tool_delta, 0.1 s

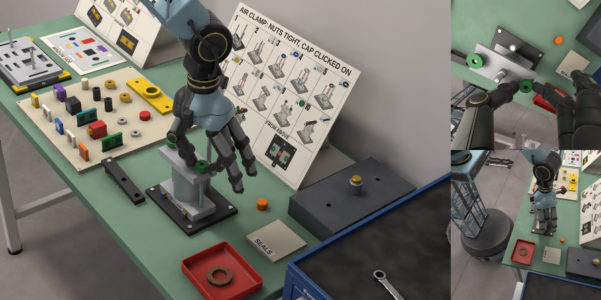R -16 828 1076, 0 100 0, 89 0 -45, 22, tips 0 -24 175, 30 95 177, 0 21 178, -30 95 176. Base. Camera 981, 2 60 80, 100 -4 0

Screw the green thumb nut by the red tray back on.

R500500500500500463501t500499500i500500499m500501500r500502500 B500500500
